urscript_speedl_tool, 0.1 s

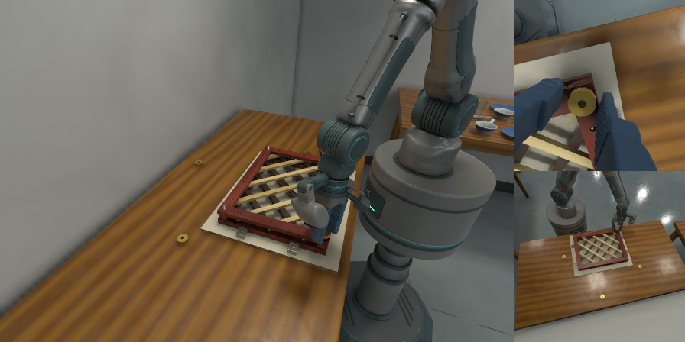R 154 503 473, -6 100 -6, -78 -9 -63, 41. Base. Camera 576, 1 56 83, 100 -2 0

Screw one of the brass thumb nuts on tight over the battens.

speedl(in_tool([0.036, -0.003, -0.002, 0.03, 0.19, -1.99]), a=5)
rq_move(140)
set_base([0.000, 0.000, 0.00])
